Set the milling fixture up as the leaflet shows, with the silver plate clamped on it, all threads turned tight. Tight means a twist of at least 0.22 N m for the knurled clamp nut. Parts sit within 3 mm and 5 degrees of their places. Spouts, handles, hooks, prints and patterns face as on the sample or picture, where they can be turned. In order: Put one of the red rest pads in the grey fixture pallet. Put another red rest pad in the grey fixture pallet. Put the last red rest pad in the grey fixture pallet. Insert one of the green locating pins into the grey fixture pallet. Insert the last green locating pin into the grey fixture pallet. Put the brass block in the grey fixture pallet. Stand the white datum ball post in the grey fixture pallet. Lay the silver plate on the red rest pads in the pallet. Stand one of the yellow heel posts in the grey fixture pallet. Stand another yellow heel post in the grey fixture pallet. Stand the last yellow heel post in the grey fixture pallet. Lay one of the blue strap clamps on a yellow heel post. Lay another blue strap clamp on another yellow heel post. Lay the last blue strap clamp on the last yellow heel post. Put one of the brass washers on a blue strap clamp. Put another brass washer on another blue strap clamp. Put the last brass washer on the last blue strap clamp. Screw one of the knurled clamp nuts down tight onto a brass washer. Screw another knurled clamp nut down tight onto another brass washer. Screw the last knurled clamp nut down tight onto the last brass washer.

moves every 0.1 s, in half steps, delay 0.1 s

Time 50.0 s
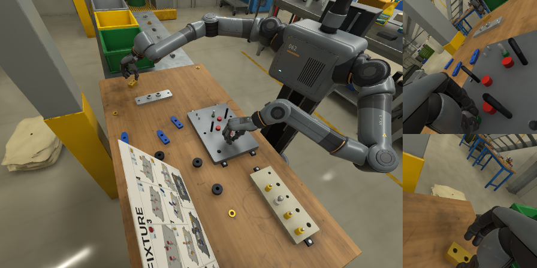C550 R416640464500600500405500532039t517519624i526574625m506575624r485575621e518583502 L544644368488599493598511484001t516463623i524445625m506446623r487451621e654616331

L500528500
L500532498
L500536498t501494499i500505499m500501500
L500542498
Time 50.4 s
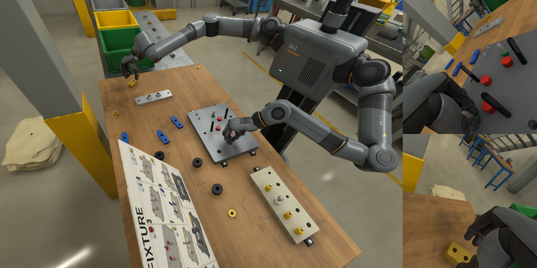C550 R417640464500600500405500532039t517519624i526574625m506575624r485575621e518583502 L544645368487599493598512484001t516463623i524446625m506445624r487451621e654617331

L495502497500500500500
L497502497501500496500
hold
Li500503498m500499500
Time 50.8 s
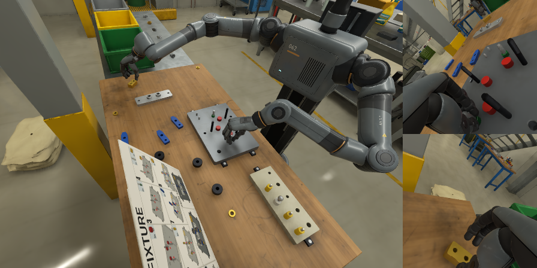C550 R416640464500600500405500532039t517519624i526574625m506575624r485575621e518584503 L543644368487599493598512484002t515464624i524446625m506446624r487451621e654617331

hold
hold
R498504499 L500506498m500501500
R494512501 L500504498501500498500t501497499i500502500
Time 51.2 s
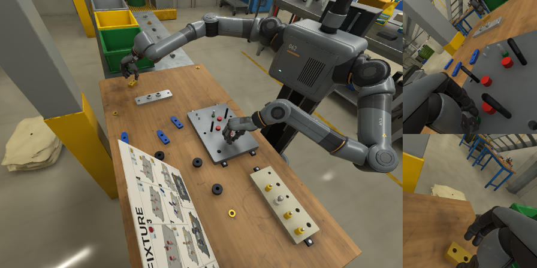C550 R416640464500600500405500532039t517519624i526574625m506575624r485575621e518583503 L544644368487599493598511484002t515464624i524446625m506444624r487451621e654616331

R493524504 Lt500501500i500500501m500501500
R493534506500502500500 Lt500502500i500499500m500499500r500499500
R493538506t500503500i500497500m500497500r500497500 L500502498t500502500i500498500m500498500r500498500
R496536501t500505500i499494500m500495500r500495500 L500492498t500502500i500497500m500497500r500497500
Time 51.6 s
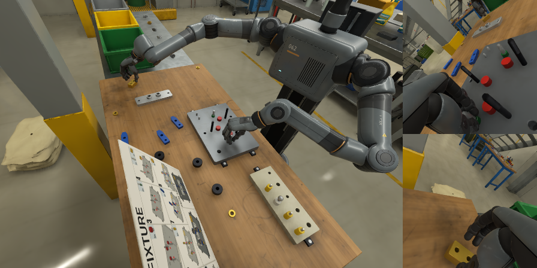C550 R415644465500600500405500532039t517519624i526574625m506575624r485575621e518585501 L544644368488599494598511484003t515465624i524445625m506445625r487451621e654616331

R500528498t500505500r500495500 L500480498t500504500i500496500m500496500r500496500
R500516500t500505500i499494500m500495500r500495500 L502468500t501506500i501492499m500494500r499490500
Rt500504500i499494500m500495500r500495500 L505462497t501501500i500497499m500498500r499493500
Rt500504500i499494500m500495500r500495500 L514460472500500498500t501505500i501494500m500494500r499490500
